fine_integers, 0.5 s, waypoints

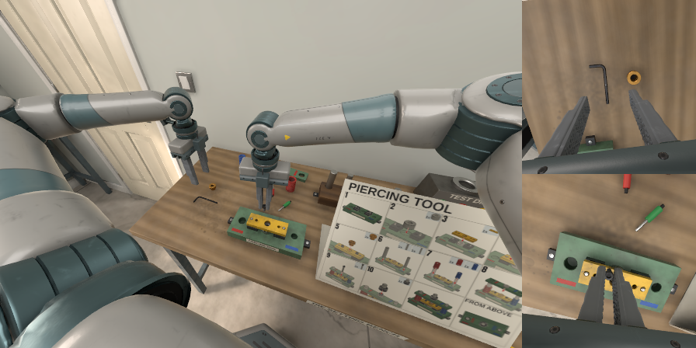R 435 217 975, 0 0 -100, 35 -94 0, 12. L 421 481 990, 0 0 -100, 98 21 0, 60. Base. Head 31 41. Camera 127 47 1419, 64 38 -66, 51 -86 0
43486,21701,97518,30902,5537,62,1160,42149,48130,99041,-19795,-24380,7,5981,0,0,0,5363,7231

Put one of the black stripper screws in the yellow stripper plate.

40321,22638,96849,30230,8613,-115,14,42149,48123,99046,-19798,-24384,7,5981,-5,-3,-2,5363,7231
